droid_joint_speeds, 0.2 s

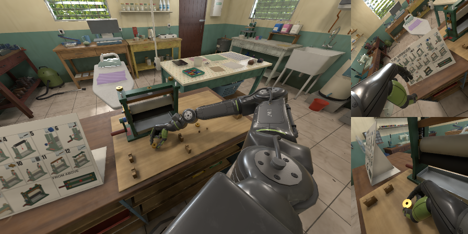R joints 82 78 -109 115 125 -19 2, 406 -199 43, -17 68 -71, 97 25 0, 11, tips 15 28 124, 15 63 125, 7 45 63, -10 43 56, -22 42 51. L joints 132 82 -85 118 103 -94 26, 352 330 340, 0 0 -100, -97 26 0, 40, tips 14 -20 124, 24 -74 126, 7 -75 125, -10 -40 66, -22 -40 59. Torso joints 431. Base. Head -41 42. Camera 85 -54 527, 56 -49 -67, -65 -76 0

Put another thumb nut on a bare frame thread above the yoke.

[-0.06, 0.00, 0.04, -0.02, 0.15, 0.00, -0.13, 1.00, 0.000, 0.000, 0.000, 0.000, 0.000, 0.000, 0.000, 0.000, 0.000, 0.000, 0.000, 0.000, 0.000, 0.000, 0.000, 0.00, 0.00, 0.00, 0.00, 0.00, 0.00, 0.00, 0.58, 0.000, 0.000, 0.000, 0.000, 0.000, 0.000, 0.000, 0.000, 0.000, 0.000, 0.000, 0.000, 0.000, 0.000, 0.000, 0.001, 0.000, 0.000, 0.00, 0.00, 0.00]
